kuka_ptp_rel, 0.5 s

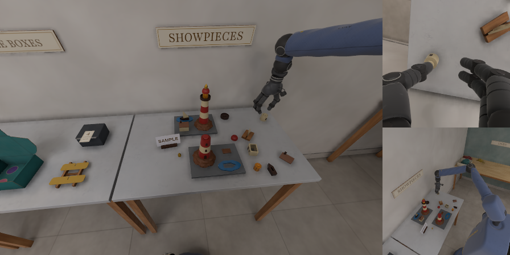R joints 114 38 -130 80 -69 22 21, 889 -406 112, -1 0 -100, -32 95 0, 54, tips 0 -39 177, 15 37 178, -15 38 178. Torso joints 631. Base. Camera 140 -2 650, 72 4 -69, 5 -100 0

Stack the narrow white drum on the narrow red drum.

PTP_REL {A1 -3.39, A2 -1.54, A3 -1.19, A4 -8.85, A5 0.86, A6 1.99, A7 -9.87}
GRIP(53.8)
